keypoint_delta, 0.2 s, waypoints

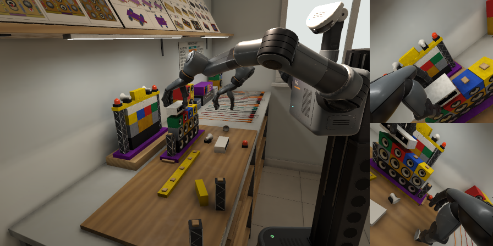R 194 339 1168, 0 100 -1, -93 0 37, 63, tips 17 7 124, 27 86 125, 6 86 125, -16 86 121. L -48 268 988, 0 100 0, 92 0 -40, 45, tips 16 -14 123, 26 -75 125, 6 -76 125, -15 -76 121. Base. Camera 508, -2 34 94, 100 5 0

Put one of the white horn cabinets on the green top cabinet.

R500500500504500498495500501t500500500i500500500m500500500r500500500 L498503499489500506517501495t501480496i499510498m500507498r500503500 B500500500
